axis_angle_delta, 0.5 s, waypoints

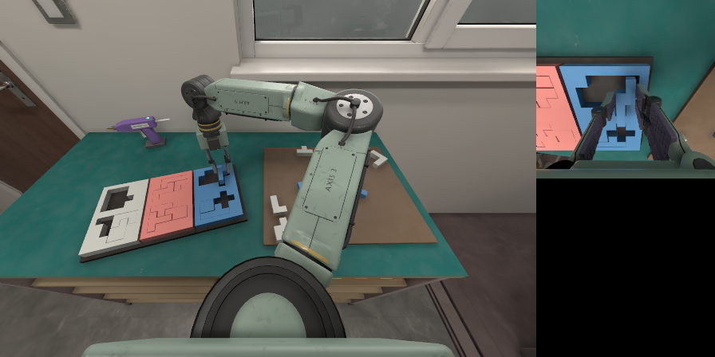R 664 163 65, -12 -3 -99, 27 -96 0, 31. Base. Head 0 50. Camera 233 0 517, 64 0 -77, 0 -100 0

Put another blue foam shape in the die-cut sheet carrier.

position: -0.2 -0.2 -0.9; rotation: 0.28 -0.96 -0.01 6.1; gripper: 3.1
base: 0.0 0.0 0.0
head: 0.1 -0.1
